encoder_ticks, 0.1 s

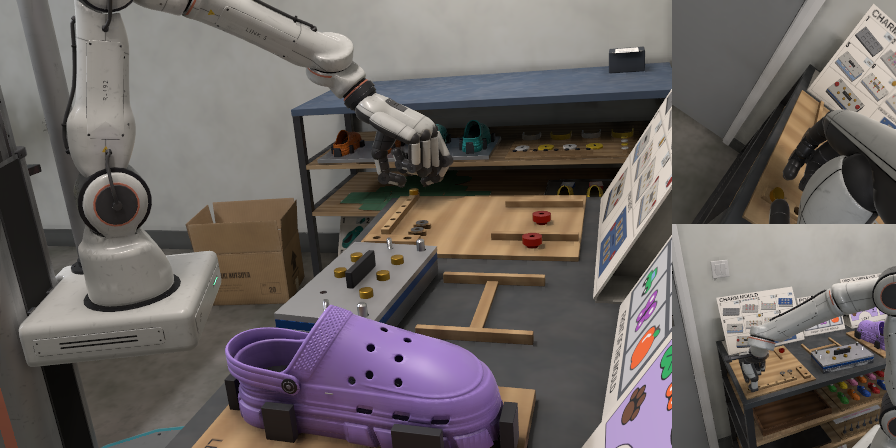R joints -23 3 118 -53 43 61, 589 150 834, 0 1 -100, 94 -34 0, 14, tips 24 41 155, 25 92 157, 9 61 105, -14 57 94, -30 55 84. Torso joints 333. Base. Camera 481 -1199 1224, -3 95 -31, 99 0 -11
1781,2085,3391,1444,2542,2747,14,24,41,155,25,92,157,9,61,105,-14,57,94,-30,55,84,333,0,0,2048

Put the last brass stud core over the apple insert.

1781,2089,3395,1439,2536,2757,14,24,42,154,25,91,156,9,62,105,-14,57,94,-30,56,84,333,0,0,2048
